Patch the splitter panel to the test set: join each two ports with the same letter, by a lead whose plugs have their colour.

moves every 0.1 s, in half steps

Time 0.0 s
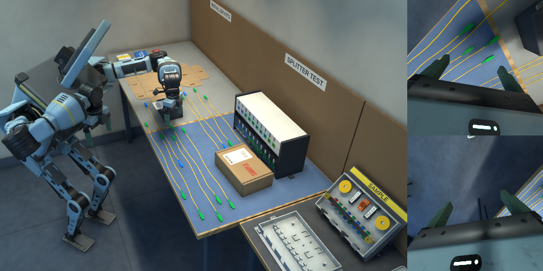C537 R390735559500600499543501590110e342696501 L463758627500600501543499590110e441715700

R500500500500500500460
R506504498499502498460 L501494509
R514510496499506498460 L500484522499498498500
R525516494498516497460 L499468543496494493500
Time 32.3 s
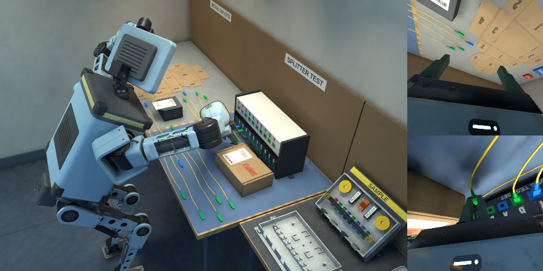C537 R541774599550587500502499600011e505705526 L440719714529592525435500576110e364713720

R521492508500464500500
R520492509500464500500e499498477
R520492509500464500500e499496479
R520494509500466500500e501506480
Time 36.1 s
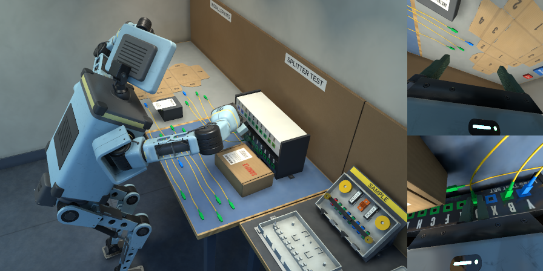C537 R553772605545587521459499591011e506708522 L440719714529592525435500576110e365713720

hold
R499500498500500500510
R499500498500500500508
hold
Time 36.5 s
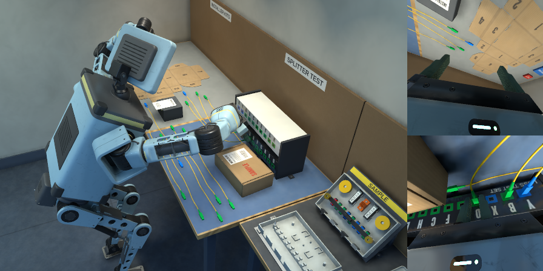C537 R553772605545587521459499591019e506708522 L440719714529592525435500576110e365713720

hold
R496494498
R487482491498502501500
R481464481
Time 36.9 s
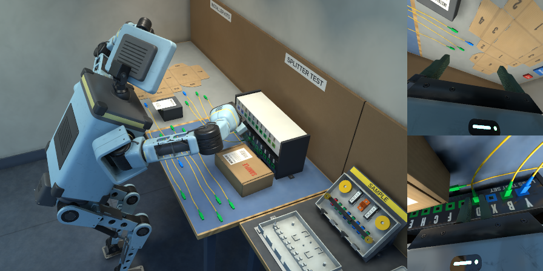C537 R551769604545587520460500592019e505707521 L440719714529592525435500576110e365713720

R478442466
R488434448499498503540
R504440429498498504540
R522458415498498504540
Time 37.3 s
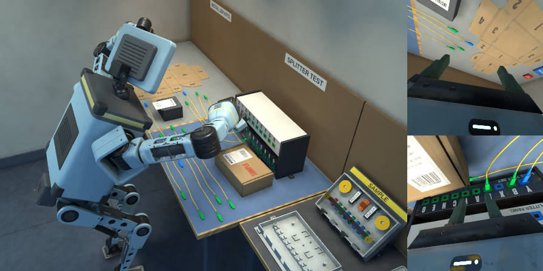C537 R550756591544588520459500591050e503702509 L440719714529592525435500576110e364713720

R538476411499496506527
R549492409497496507500e487508442
R556504409494496506500e488512451
R555514415496496505500e492518462
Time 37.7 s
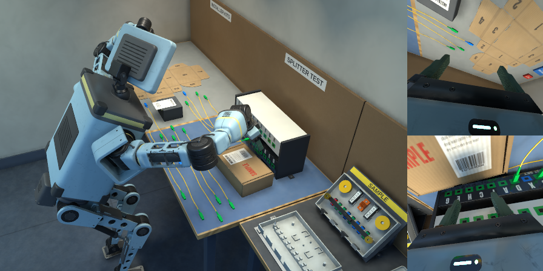C537 R559754574540590520456500590070e500703496 L440719714529592525435500576110e364713720

R550528425496496505500
R540536441496496505500
R528544463
R516544480498500501500
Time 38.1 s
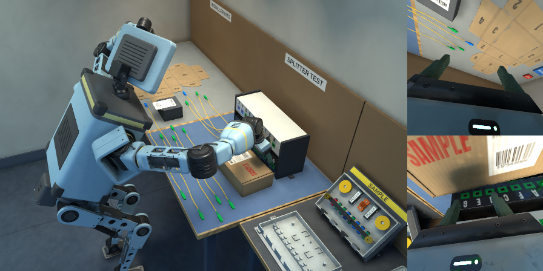C537 R568762561536591519454500589070e500709492 L440719714529592525435500576110e365713720

R507538493
R503528498
R502518499
R500510500
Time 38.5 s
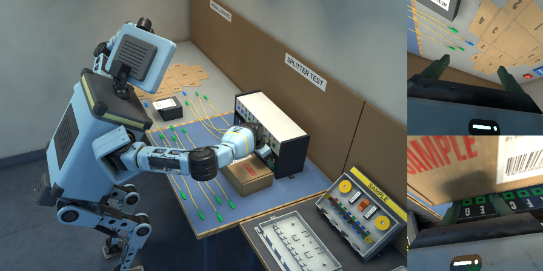C537 R569769560536592518454500589070e500712491 L440719714529592525435500576110e365713720

hold
hold
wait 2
R494500499
R487500499
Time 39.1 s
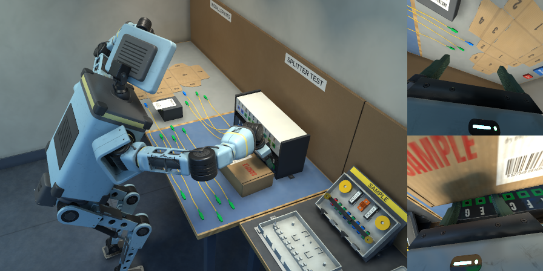C537 R569769560536592518454500589070e500712491 L440719714529592525435500576110e365713720

R479500497
R471500495
R465500494
R465500497e488490481
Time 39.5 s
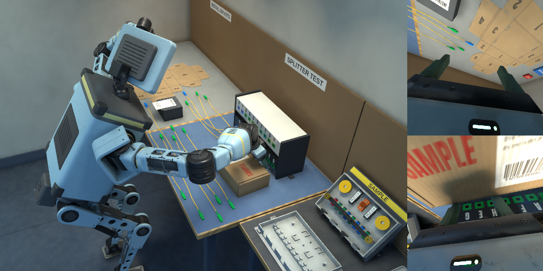C537 R563769559536592518454500589070e498712487 L440719714529592525435500576110e365713720

R470500498
R476500496
R483500496
R492502498
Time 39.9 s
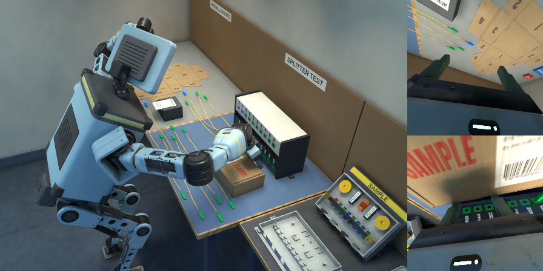C537 R558768559536591518454501589070e497710484 L440719714529592525435500576110e365713720

hold
hold
R498502501
R497502499
R493502497
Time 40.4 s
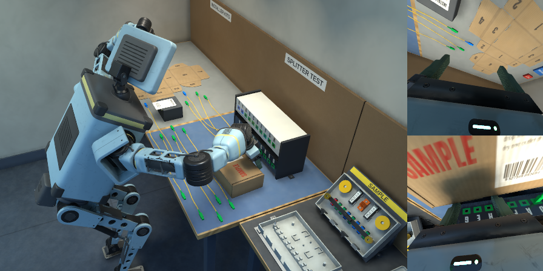C537 R557769559536592518454501589070e496710484 L440719714529592525435500576110e365713720

R493500497
hold
R503492501
R507480503
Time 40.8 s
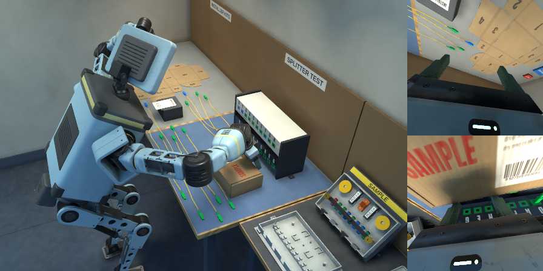C537 R557768558536592518454500589070e496710483 L440719714529592525435500576110e365713720

R509464504
R507450503
R498448497
R488460484500502500500
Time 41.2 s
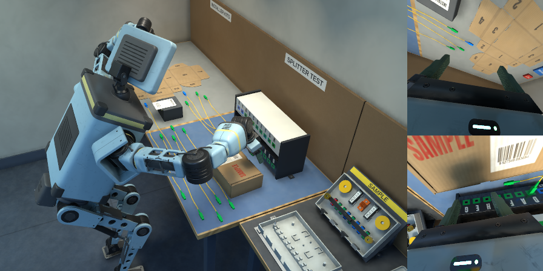C537 R557759558536592518454500589070e496707484 L440719714529592525435500576110e365713720

R471460466501508502460
R454446451501514502460e471504452
R444434438501518502460e467514445
R442432435498520501465e469524448
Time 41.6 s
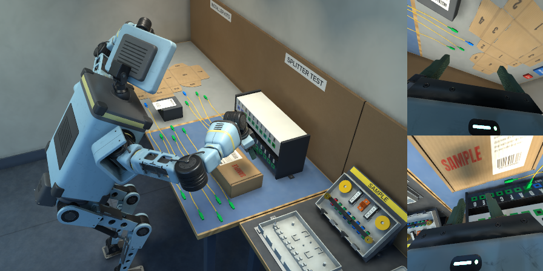C537 R549747548537592516462500593040e490708474 L440719714529592525435500576110e364713720

R444432434499520503500e468520454
R442430432499520503500e467510459
R441428433499520503500e467504464
R442428435499520503500e471502469
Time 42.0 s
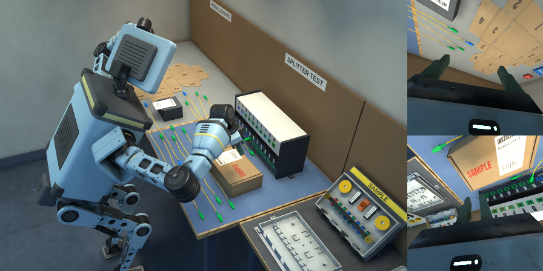C537 R536732534538592510476500597019e483711465 L440719714529592525435500576110e365713720

R448436441499518503500e477506475
R455446448501516502500e482504483
R467462464498512501500e484496486
R481478481e491494494
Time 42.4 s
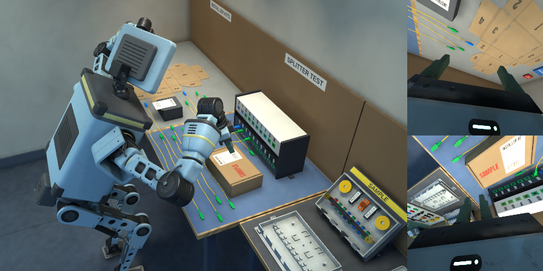C537 R526721523538592505488499599019e478711461 L440719714529592525435500576110e364713720

R493490493
R498498497501500502500
hold
hold
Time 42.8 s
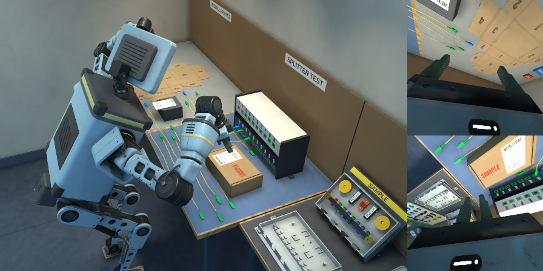C537 R525719522538592505488499599019e477711460 L440719714529592525435500576110e365713720

hold
hold
hold
R501500502
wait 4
B500497500
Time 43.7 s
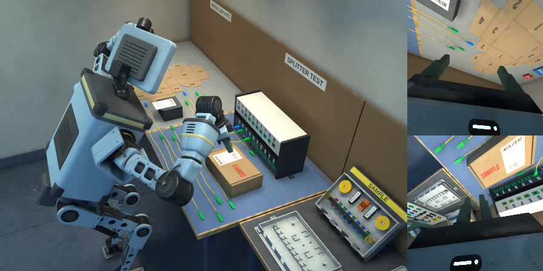C537 R525719522538592505488499599019e478711461 L440719714529592525435500576110e365713720

B499493500
B499490500
B498487500
B497483500
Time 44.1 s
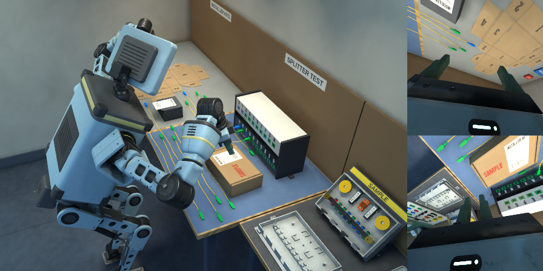C537 R526719518538592505488499599019e479711457 L441719710529592525435500576110e366713716

B497480500
B497477500
B496475499
B496472499
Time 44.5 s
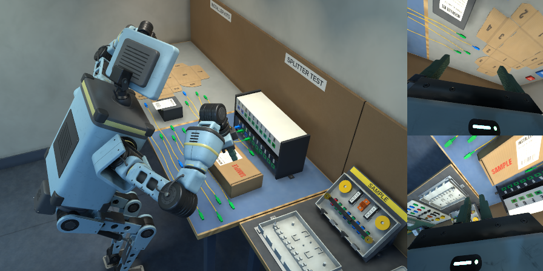C537 R529720509538592505488499599019e481711447 L444719701529592525435500576110e368713707

B495470500
B495468500
B495466500
B495464499
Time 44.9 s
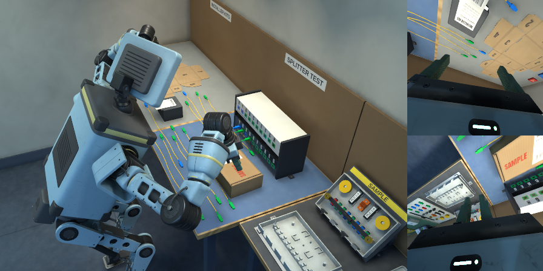C537 R532719497538592505488499599019e485711434 L447719689529592525435500576110e372713693

B494463499
B494462500
B494461500
B494461500
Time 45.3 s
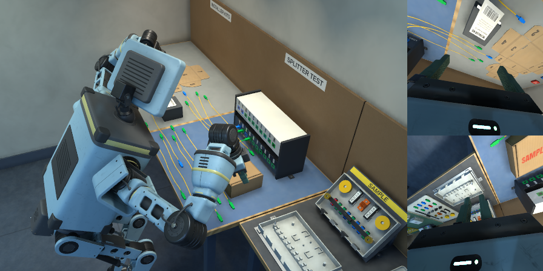C537 R536719481538592505488499599019e489711417 L452719673529592525435500576110e377713677

B494461499
B494461499
B494462500
B494463500
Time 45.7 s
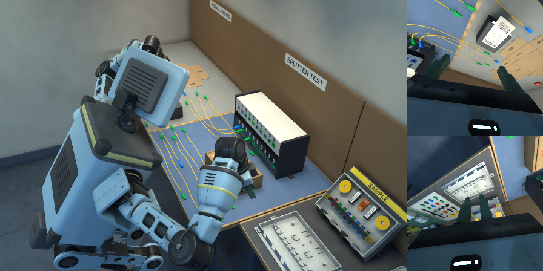C537 R540719463538592505489499599019e493711400 L456719656529592525435500576110e381713660

B495464500
R500500500 B495465499
B495466499
B495468500
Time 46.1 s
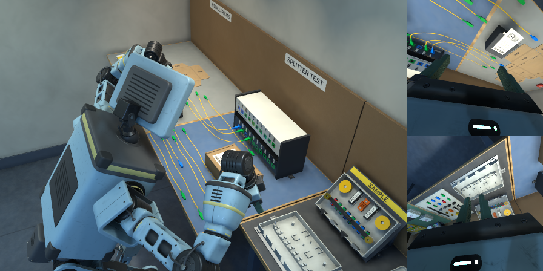C537 R545720446538592505489499599019e497711385 L461719639529592525435500576110e386713645

B496471500
B496474500
B496476499
B497478500
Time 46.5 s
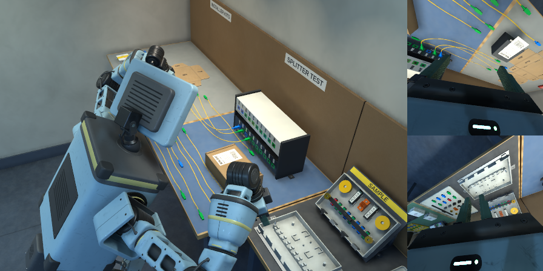C537 R548720435538592505489499599019e500711374 L464719628529592525435500576110e389713634

B497481500
B498485500
B498489500
B499492500
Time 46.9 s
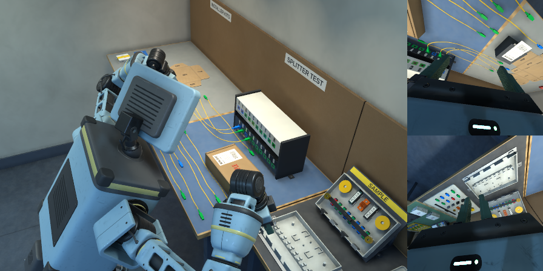C537 R550720428538592505489499599019e502711367 L466719621529592525435500576110e390713627

B499495500
hold
hold
hold
